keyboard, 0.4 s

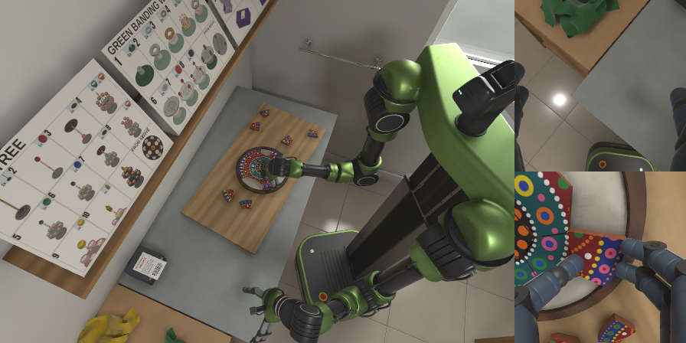R 61 1303 721, 1 100 -1, 62 -1 -78, 31, tips 0 -24 145, 12 27 147, -12 21 147. L -14 1042 113, -56 82 -13, -22 0 98, 126, tips 0 75 145, 12 -74 147, -12 -74 147. Base. Camera 1357, 0 86 51, 100 0 0

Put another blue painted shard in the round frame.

R> r5 z3 thumb 0 -14 3 index 0 9 2 middle 0 13 3
